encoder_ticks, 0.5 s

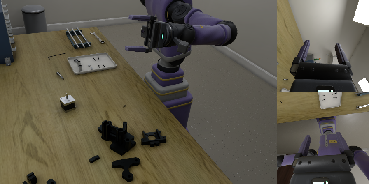R joints 157 2 -109 63 -33 104 -121, 326 32 352, 0 0 -100, 0 -100 0, 68. L joints 59 98 -39 88 20 3 -24, 453 473 357, 98 8 18, -16 -18 97, 68. Torso joints 221. Camera 730 1056 621, -38 -73 -57, -90 43 6
3832,2065,810,2764,1675,3228,670,68,2714,3166,1603,3047,2272,2081,1779,68,221

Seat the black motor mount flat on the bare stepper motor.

3833,2064,810,2761,1676,3231,669,68,2739,3098,1590,2880,1751,2514,1668,68,220
